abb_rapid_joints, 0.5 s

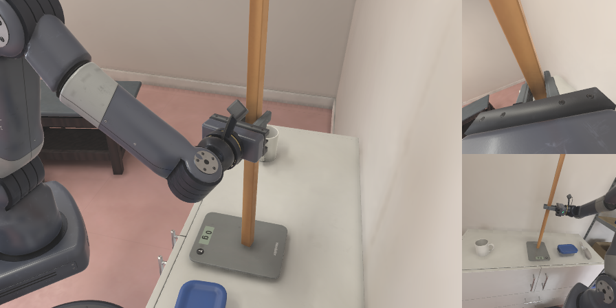R joints 52 30 93 93 82 -123, 516 -221 377, 87 49 -3, 49 -87 1, 24. Torso joints 504. Camera 118 -759 764, 43 69 -58, 85 -52 2
MoveAbsJ [51.6,29.8,92.7,93.4,81.8,-123.1], vmax, fine, tool0;
g_MoveTo 23.8;
Set_torso [504.3];

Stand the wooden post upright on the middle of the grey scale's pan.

MoveAbsJ [51.1,29.9,92.6,93.2,81.0,-123.0], vmax, fine, tool0;
g_MoveTo 0.5;
